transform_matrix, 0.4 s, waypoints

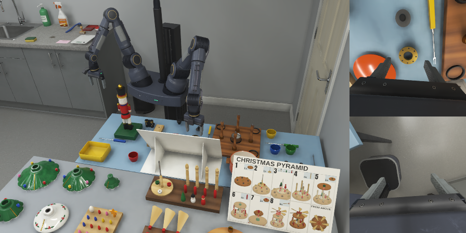R 271 -379 891, 0 0 -100, 0 -100 0, 110. L 371 459 816, 0 0 -100, 1 100 0, 80. Base. Camera 1588 1106 1902, -69 -44 -58, -50 86 -6
right matrix: 1.000 0.001 0.002 0.271 0.001 -1.000 0.003 -0.379 0.002 -0.003 -1.000 0.891; gripper: 0.110
left matrix: -1.000 0.007 0.000 0.371 0.007 1.000 -0.003 0.459 0.000 -0.003 -1.000 0.816; gripper: 0.080
base: 0.000 0.000 0.000

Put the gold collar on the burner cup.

right matrix: 1.000 0.001 0.002 0.271 0.001 -1.000 0.004 -0.378 0.002 -0.004 -1.000 0.891
left matrix: -1.000 0.006 0.000 0.371 0.006 1.000 -0.004 0.461 0.000 -0.004 -1.000 0.777
